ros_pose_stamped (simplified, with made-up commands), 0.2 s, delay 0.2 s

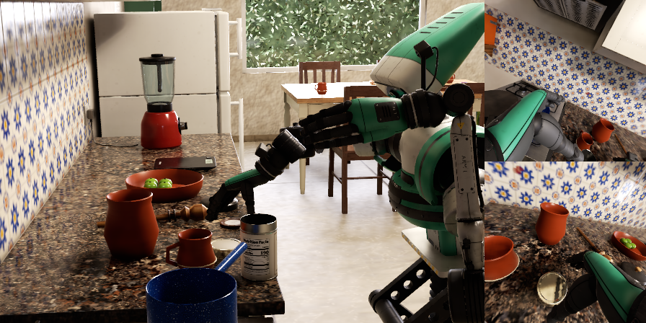R 514 -41 72, 22 25 -94, 84 -54 6, 96, tips 15 -12 123, 21 106 124, 4 106 125, -13 107 122, -28 104 102. L 353 310 353, 56 -70 -44, -82 -55 -17, 96, tips 15 12 123, 21 -106 124, 4 -106 125, -13 -107 122, -28 -104 102. Camera 596 1485 570, -7 -97 -23, -100 8 -2
right_pose: {position: {x: 0.5141, y: -0.0415, z: 0.0717}, orientation: {x: -0.863, y: -0.477, z: -0.160, w: 0.056}}
right_gripper: {position: 0.0960}
right_thumb: {thumb_x: 0.0150, thumb_y: -0.0120, thumb_z: 0.1231}
right_index: {index_x: 0.0211, index_y: 0.1056, index_z: 0.1242}
right_middle: {middle_x: 0.0039, middle_y: 0.1063, middle_z: 0.1253}
right_ring: {ring_x: -0.0125, ring_y: 0.1067, ring_z: 0.1216}
right_little: {little_x: -0.0281, little_y: 0.1044, little_z: 0.1022}
left_pose: {position: {x: 0.3532, y: 0.3097, z: 0.3531}, orientation: {x: 0.725, y: -0.439, z: 0.498, w: 0.182}}
left_gripper: {position: 0.0960}
left_thumb: {thumb_x: 0.0150, thumb_y: 0.0119, thumb_z: 0.1231}
left_index: {index_x: 0.0211, index_y: -0.1056, index_z: 0.1242}
left_middle: {middle_x: 0.0039, middle_y: -0.1062, middle_z: 0.1253}
left_ring: {ring_x: -0.0126, ring_y: -0.1069, ring_z: 0.1215}
left_little: {little_x: -0.0282, little_y: -0.1044, little_z: 0.1022}

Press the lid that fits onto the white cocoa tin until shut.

right_pose: {position: {x: 0.5287, y: -0.0302, z: 0.0277}, orientation: {x: -0.862, y: -0.477, z: -0.161, w: 0.056}}
left_pose: {position: {x: 0.3535, y: 0.3098, z: 0.3529}, orientation: {x: 0.725, y: -0.439, z: 0.498, w: 0.182}}
